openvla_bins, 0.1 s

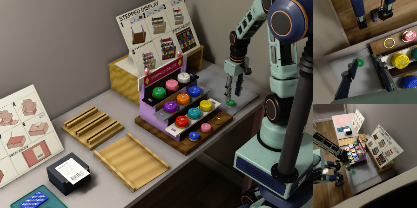R 342 -45 1863, 1 80 60, -77 39 -51, 53. Base. Camera 1206, -1 -79 -61

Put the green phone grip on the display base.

129 123 140 128 129 128 99 128 128 128
